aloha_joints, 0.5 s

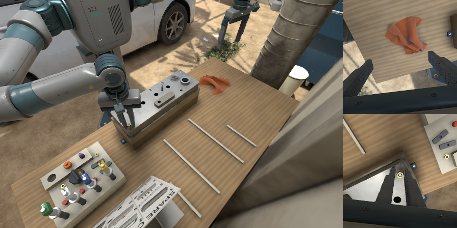R joints 82 45 -78 114 87 -98 104, 549 -222 949, 0 0 -100, -58 -81 0, 21. L joints 101 68 -90 105 97 -99 27, 544 448 1040, 0 0 -100, -18 -98 0, 128. Torso joints 689. Base. Camera 918 -356 1482, -43 43 -79, 70 72 1
[1.771, 1.186, -1.569, 1.836, 1.690, -1.729, 0.476, 1.00, 1.427, 0.790, -1.362, 1.998, 1.521, -1.707, 1.815, 0.17, 0.689, 0.000, 0.000, 0.000]

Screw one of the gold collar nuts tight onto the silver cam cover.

[1.766, 1.187, -1.571, 1.838, 1.686, -1.723, 0.476, 1.00, 1.429, 0.790, -1.376, 1.995, 1.518, -1.699, 0.580, 0.17, 0.693, 0.000, 0.000, 0.000]
